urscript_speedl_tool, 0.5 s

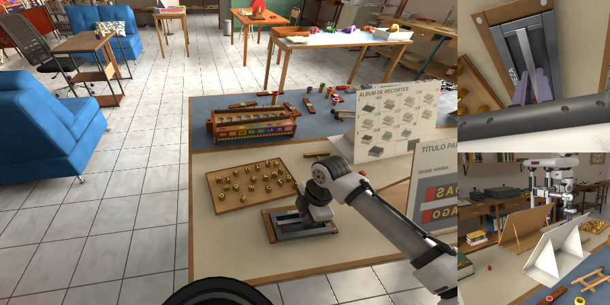R 236 563 297, 0 100 1, 15 1 -99, 11. Base. Head -8 43. Camera 602, 0 69 73, 100 0 0

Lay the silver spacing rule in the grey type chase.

speedl(in_tool([0.000, 0.000, 0.022, 0.00, 0.00, 0.00]), a=5)
rq_move(255)
set_base([0.000, 0.000, 0.000])
set_head([0.00, 0.00])
